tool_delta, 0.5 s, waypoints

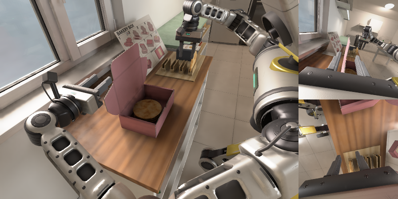R 162 343 758, -3 100 0, -91 -3 41, 44. L -163 263 434, 40 0 92, 92 -2 -40, 43. Base. Camera 525, -3 63 78, 100 5 0

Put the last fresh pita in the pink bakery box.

R359489508503499501498 L500501500500500500500 B500500500
